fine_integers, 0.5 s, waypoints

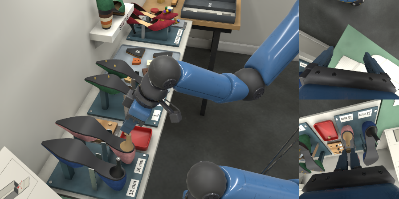R 658 -86 166, 39 -16 -91, 38 93 0, 13. L 529 184 52, 0 0 -100, 0 100 0, 94. Camera 690 477 761, -12 -74 -66, -99 15 1
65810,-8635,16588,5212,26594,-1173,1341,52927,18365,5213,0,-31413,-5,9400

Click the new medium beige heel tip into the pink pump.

65844,-8668,16149,5214,26592,-1166,0,52910,18387,5215,1,-31415,-1,9400
